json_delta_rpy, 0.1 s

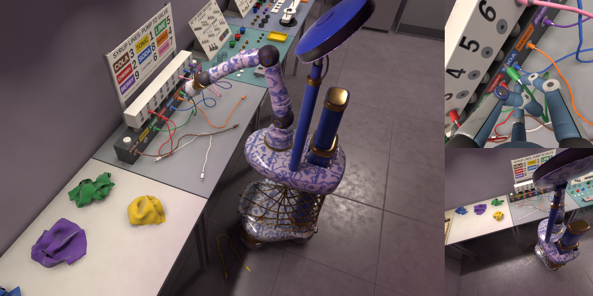R 607 -2 1043, 64 -24 -73, -77 -10 -64, 18, tips 0 28 101, 10 6 146, -10 5 147. Base. Camera -143 1226 2169, 27 -62 -74, -92 -39 -1

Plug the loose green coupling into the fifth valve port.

{"arm": {"position": {"x": 10.0, "y": -0.6, "z": 1.3}, "rotation": {"roll": 0.0, "pitch": 2.5, "yaw": 0.5}, "grip": 0.02}}
